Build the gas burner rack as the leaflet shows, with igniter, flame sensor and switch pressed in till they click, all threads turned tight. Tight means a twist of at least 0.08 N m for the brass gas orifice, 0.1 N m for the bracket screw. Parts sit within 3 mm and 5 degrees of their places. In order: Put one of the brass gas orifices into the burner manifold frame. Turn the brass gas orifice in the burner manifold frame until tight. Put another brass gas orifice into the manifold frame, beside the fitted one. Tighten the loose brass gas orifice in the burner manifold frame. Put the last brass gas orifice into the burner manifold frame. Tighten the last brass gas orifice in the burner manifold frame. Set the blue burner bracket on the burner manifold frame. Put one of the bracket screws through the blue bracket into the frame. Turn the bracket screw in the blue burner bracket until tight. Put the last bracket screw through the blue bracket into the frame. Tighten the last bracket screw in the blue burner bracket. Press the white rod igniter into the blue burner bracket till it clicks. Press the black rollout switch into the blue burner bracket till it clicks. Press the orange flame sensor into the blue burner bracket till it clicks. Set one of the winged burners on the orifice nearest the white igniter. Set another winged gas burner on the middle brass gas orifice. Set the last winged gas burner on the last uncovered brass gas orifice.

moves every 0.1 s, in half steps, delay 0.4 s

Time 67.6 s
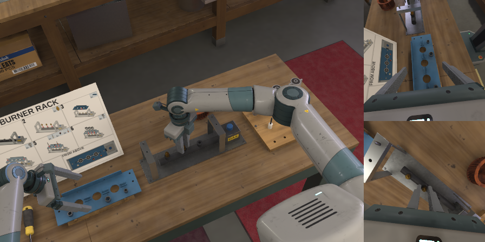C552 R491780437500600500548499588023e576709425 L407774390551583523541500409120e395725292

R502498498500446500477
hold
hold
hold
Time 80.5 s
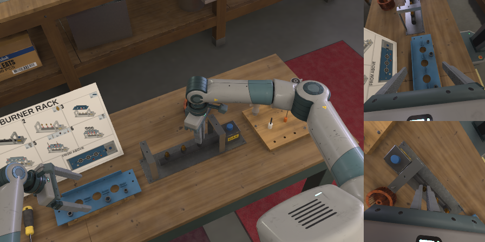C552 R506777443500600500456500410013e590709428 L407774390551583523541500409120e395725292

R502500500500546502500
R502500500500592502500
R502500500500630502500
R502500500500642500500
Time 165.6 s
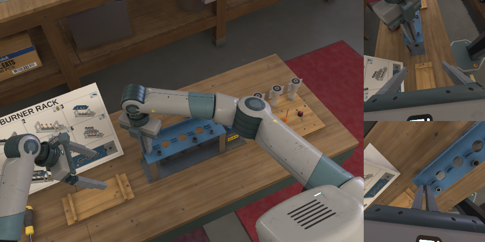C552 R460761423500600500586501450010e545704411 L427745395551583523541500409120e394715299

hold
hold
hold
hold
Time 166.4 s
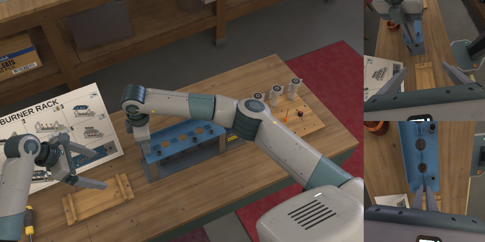C552 R461761423500600500520500402010e545706410 L427745395551583523541500409120e394715299

R504496499500400500500
R504496501500368500500
R504496499500354500500
R502496500500350500500
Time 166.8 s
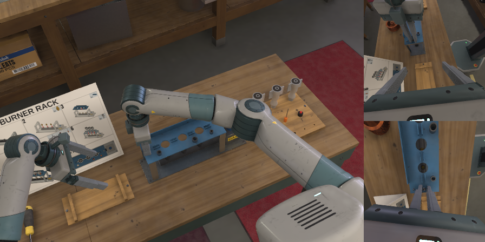C552 R461761422500600500524500403016e545706410 L427745395551583523541500409120e394715299

R502498498500350500500
R502496498500350500500
R504498497500350500500
R504496499500350500500
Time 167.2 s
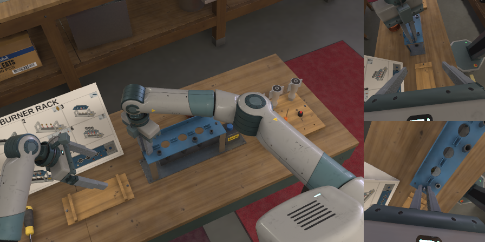C552 R461761423500600500582500442016e545701411 L427745395551583523541500409120e394715299

R504498499500350500500
R502496500500350500500
R502498498500350500500
R502496498500348500500
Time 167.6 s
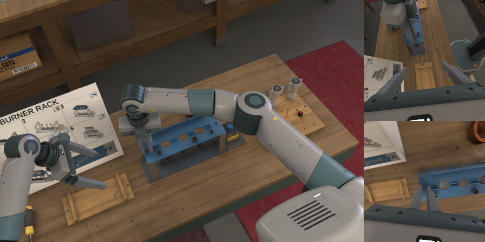C552 R461761422500600500597500523016e545700411 L427745395551583523541500409120e394715299

R504498497500348500500
R504498497500350500500
R504498499500350500500
R504496499498350500500
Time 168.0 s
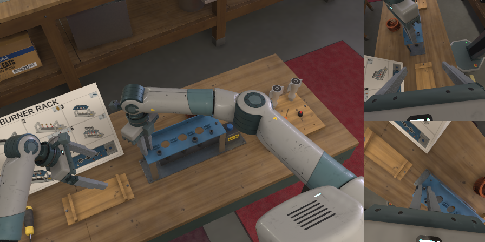C552 R461761423500600500547500588016e545699411 L427745395551583523541500409120e394715299

R504496499498350500500
R504496497500350500500
R502498498500350500500
R502498498500350500500
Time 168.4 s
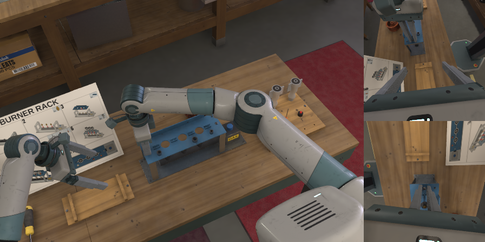C552 R461761423500600500464500593016e545698411 L427745395551583523541500409120e394715299

R502498500500350500500
R504496499500348500500
R504496499500348500500
R504496499500350500500
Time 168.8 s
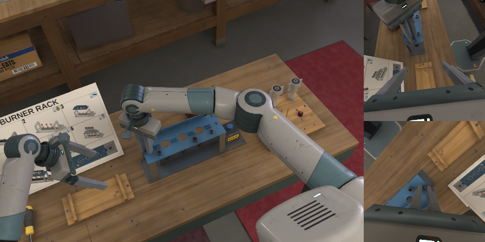C552 R461761422500600500406500535016e545697411 L427745395551583523541500409120e394715299

R504498497500350500500
R504498497500354500500
R504498497500392500500
R504498499500438500485
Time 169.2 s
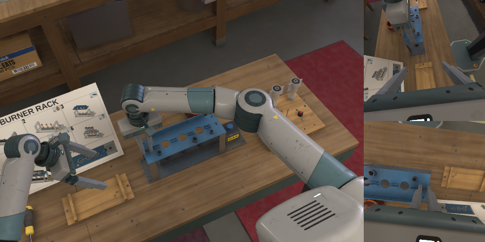C552 R461761423500600500412500452016e545697411 L427745395551583523541500409120e394715299

hold
hold
hold
R502498500500506500500
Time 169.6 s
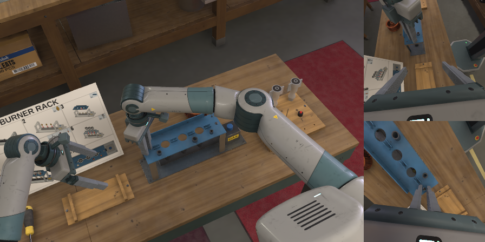C552 R461761422500600500468500405013e545697411 L427745395551583523541500409120e394715299

R502498500500544500500
R502498500500588500500
R502498500500626500500
R502498500502644500500
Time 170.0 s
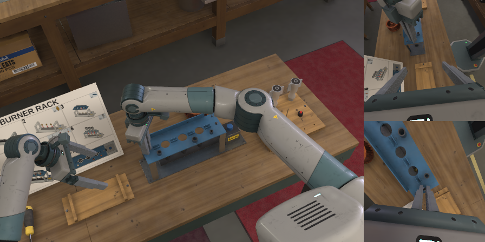C552 R461761422500600500473500404010e545697411 L427745395551583523541500409120e394715299

R504498499502650500500e497510496
R504498499502652500500
R504498499500652502500
R504498501500650502500
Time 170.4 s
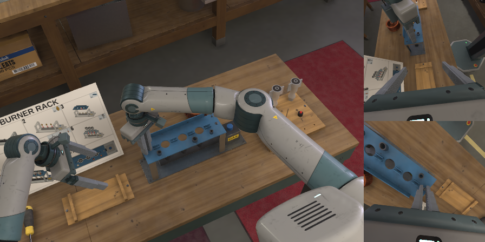C552 R461761422500600499432500427010e545697411 L427745395551583523541500409120e394715299

R504498501500650500500
R504498501500650500500
R504498501500652500500
R506498499500652500500
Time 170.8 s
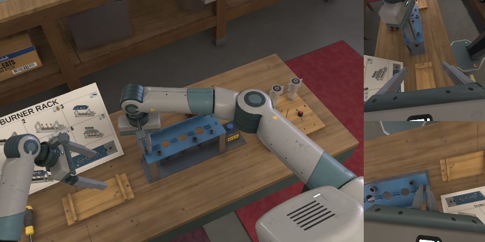C552 R460761422500600500400500503010e545698411 L427745395551583523541500409120e394715299

R506498499500652500500
R506498499500650500500
R506498499500650498500
R506498499500650498500
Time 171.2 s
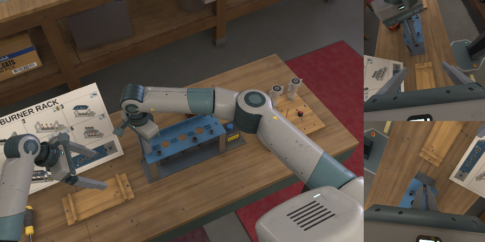C552 R460761422500600500436500577010e545698411 L427745395551583523541500409120e394715299

R506498499500652498500
R506498499500652500500
R506498497500652500500
R506498497500650500500
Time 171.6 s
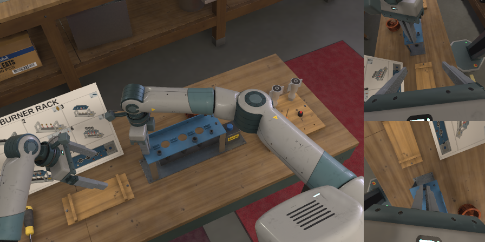C552 R460761423499600500516500599010e546698411 L427745395551583523541500409120e394715299

R506498497500650498500e491512493
R506498497500650500500
R506498497500650500500
R506498497498650500500
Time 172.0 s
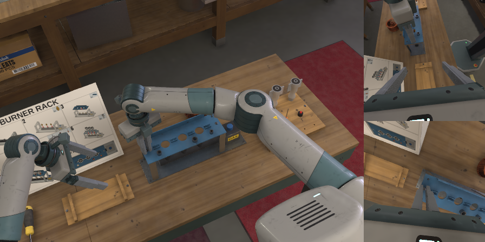C552 R460761423499600500585500553010e546698411 L427745395551583523541500409120e394715299

R506498497498650500500
R504498497498652500500
R504498497500650500500
R504498497500622500500
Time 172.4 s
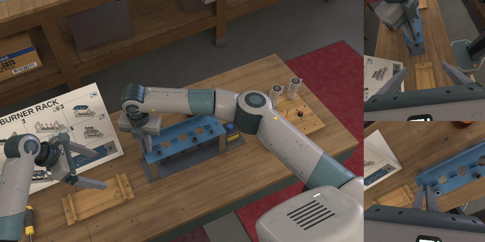C552 R460761423500600501596500471010e546699411 L427745395551583523541500409120e394715299

R504498497500576500500
hold
hold
hold
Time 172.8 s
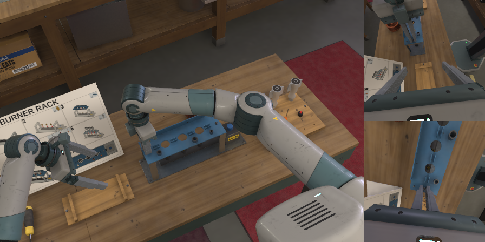C552 R461761423500600500542500409010e546700411 L427745395551583523541500409120e394715299

hold
R504498497500500500510
R504498497500500500505
hold
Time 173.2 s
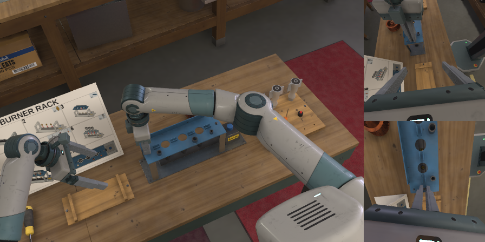C552 R461761423500600500520500402010e545700411 L427745395551583523541500409120e394715299

hold
R502498500500488500500
R502498500500448500500
R502498500500402500500
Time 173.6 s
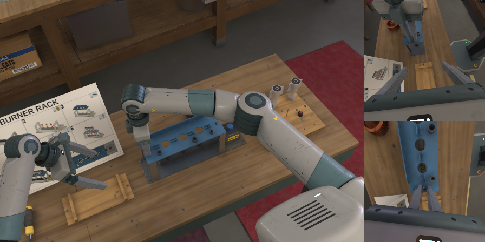C552 R461761422500600500519500402015e545700411 L427745395551583523541500409120e394715299

R504498499500370500500
R504498499500356500500
R504498499500352500500
R504496497500350500500
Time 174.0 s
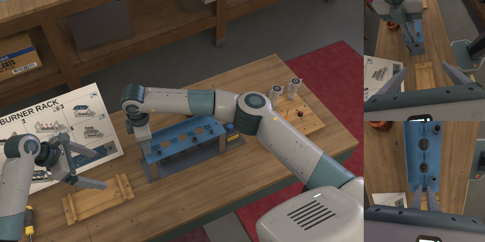C552 R461761423500600500534500406015e545700411 L427745395551583523541500409120e394715299

R502496498500350500500
R502496498500348500500
R502498498500348500500
R504498499500350500500
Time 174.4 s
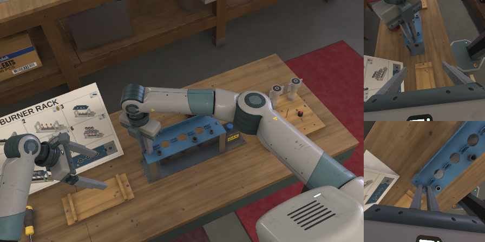C552 R461761423500600500591500459015e545699411 L427745395551583523541500409120e394715299

R504498499500350500500
R504498499500350502500
R504498497498350500500
R504498497500350500500
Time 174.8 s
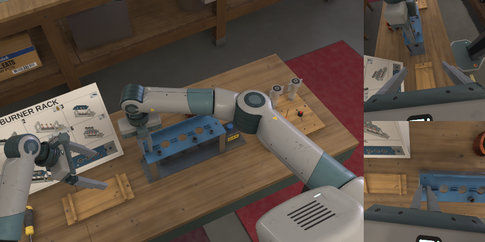C552 R461761422501600500591499542015e545698411 L427745395551583523541500409120e394715299

R502498498500350500500
R502498498500350500500
R504498499500350500500
R504498499500348500500
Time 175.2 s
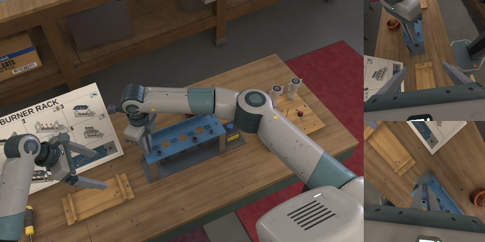C552 R461761423500600500529500596015e546698411 L427745395551583523541500409120e394715299

R504498499500348500500
R504498499500350500500
R504498499500350500500
R502496500500350500500
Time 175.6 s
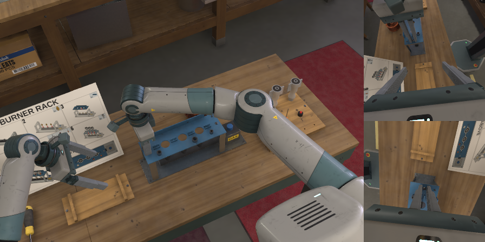C552 R461761422500600500447500585015e545697411 L427745395551583523541500409120e394715299

R502496498500350500500
R502498498500350500500
R504498497500350500500
R504498499500350500500
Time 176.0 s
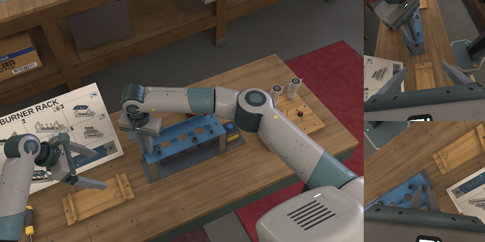C552 R461761423500600500401500516015e546697411 L427745395551583523541500409120e394715299

R504498499500352500500
R504498499500388500500
R502498498500434500485
R502498498500472500500
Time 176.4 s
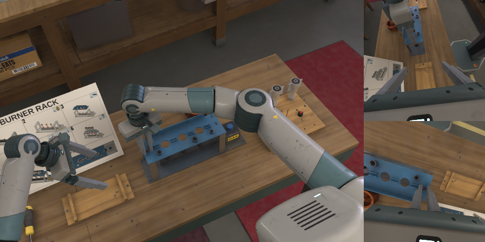C552 R461761422500600500423500436015e546697411 L427745395551583523541500409120e394715299

hold
hold
R502498500502504500500
R504498499502538500500
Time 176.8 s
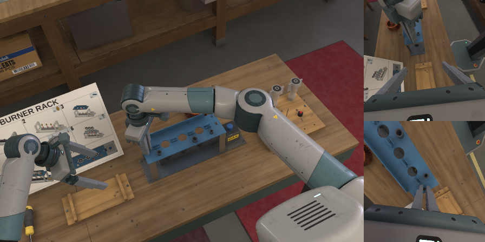C552 R461761422500600500471500404010e545697411 L427745395551583523541500409120e394715299

R504498499500584500500
R504498499500624502500e494510499
R504498499500642502500
R504498499500648500500
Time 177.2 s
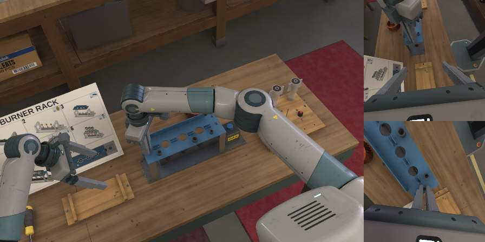C552 R461761422500600500472500404010e545697411 L427745395551583523541500409120e394715299

R504498499500650500500
R504498499500650500500
R504498499500650500500
R504498501500650500500
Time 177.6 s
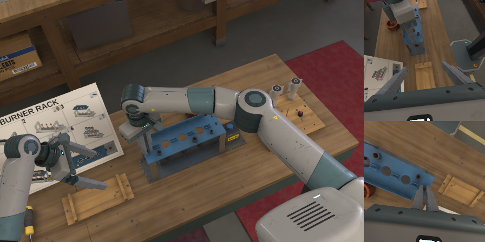C552 R461761422500600500419500441010e546697411 L427745395551583523541500409120e394716299

R504498501500652500500
R506498501500652500500
R506498501500652500500
R506498499500650500500e493510495 Le503502506
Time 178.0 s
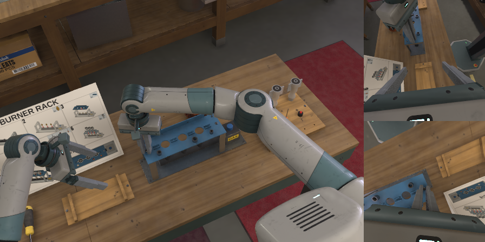C552 R460761422500600500402500522010e545697411 L427745395551583523541500409120e394716299

R506498499500650498500
R506498499500650498500
R506498499500650498500
R506498499500650500500
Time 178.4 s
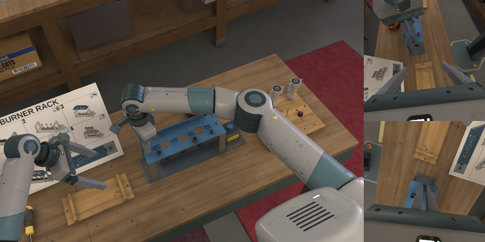C552 R460761422499600500453500588010e546697411 L427745395551583523541500409120e394716299

R506498499500650500500
R506498497500652500500
R506498497500652500500
R506498497500650500500
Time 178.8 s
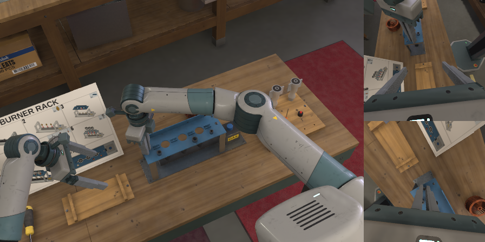C552 R460761423500600500535500594010e545698411 L427745395551583523541500409120e394716299

R506498497498650500500
R506498497498650500500
R506498497498650500500
R506498497500650500500
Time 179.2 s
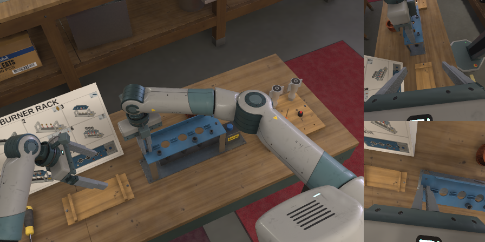C552 R460761423499600500594500535010e546699411 L427745395551583523541500409120e394716299

R504498497500650498500
R504498497498652500500e489512492 Le501500506
R504498497498626500500
R504498497500580500500
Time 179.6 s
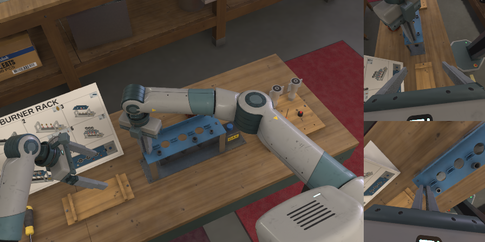C552 R461761423499600500588501453010e546699411 L427745395551583523541500409120e394716299

hold
R504498497500512500500
hold
hold
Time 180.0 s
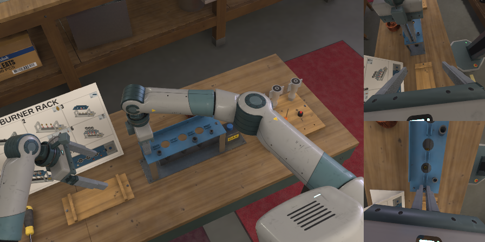C552 R461761423500600500529500404010e545700411 L427745395551583523541500409120e394716299

R504498497500500500510
R504498497500500500505
R502498500500492500500
R502498500500452500500
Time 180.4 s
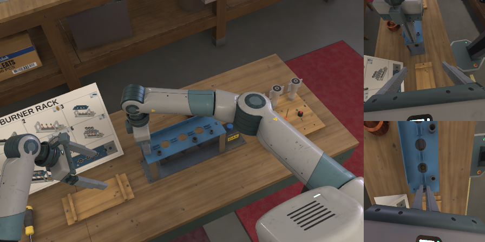C552 R461761423500600500520500402010e545700411 L427745395551583523541500409120e394716299

R502498500500408500500
R504496499500372500500
R504496499500356500500
R504496499500352500500
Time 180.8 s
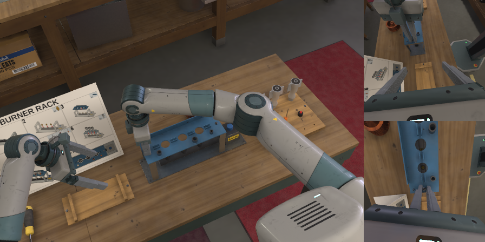C552 R461761422500600500522500402015e545700411 L427745395551583523541500409120e394716299

R504498497500350500500
R502498498500350500500
R502498498500350500500
R502498498500350500500
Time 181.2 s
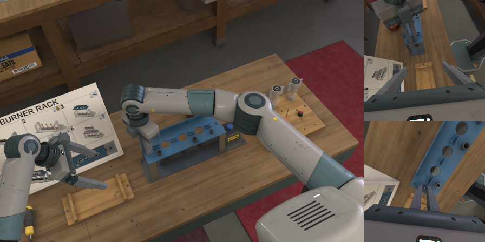C552 R461761423500600500579500439015e545700411 L427745395551583523541500409120e394716299

R504498497500350500500
R504498499500348500500
R504498499500348500500
R504496499498350500500
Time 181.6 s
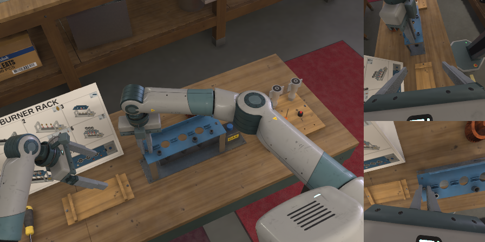C552 R461761423500600500598500519015e545699411 L427745395551583523541500409120e394716299

R504496497498350500500
R502496498498350500500
R502498498500350502500
R502498500500350502500
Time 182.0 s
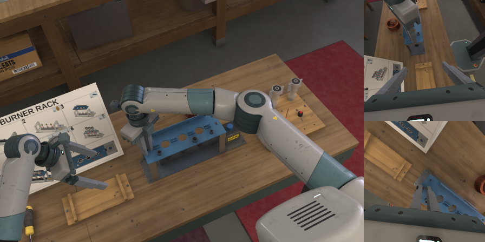C552 R461761423500600500550499587015e545698411 L427745395551583523541500409120e394716299

R504498499500350500500
R504496499500348500500
R504496497500348500500
R504498497500350500500
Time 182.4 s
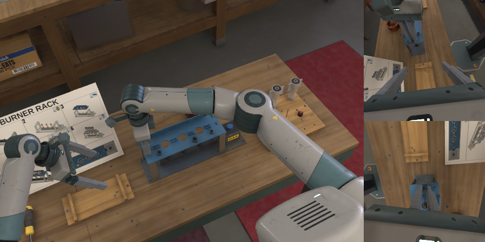C552 R460761422500600500468500595015e545698411 L427745395551583523541500409120e394716299

R504498499500350500500
R504498499500350500500
R502498500500350500500
R502498498500350500500
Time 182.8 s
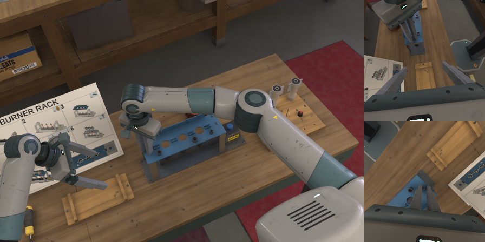C552 R461761422500600500408500538015e545697411 L427745395551583523541500409120e394716299

R502498498500350500500
R504496497500350500500
R504496499500382500500
R504496499500428502485
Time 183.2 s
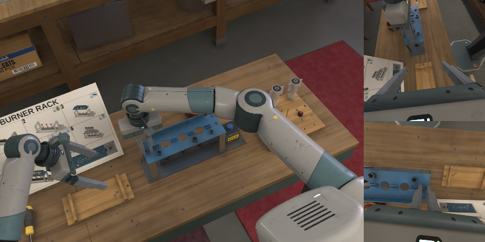C552 R461761423500600500410500456015e545697411 L427745395551583523541500409120e394716299

R504498499
hold
hold
R504498499500502500500
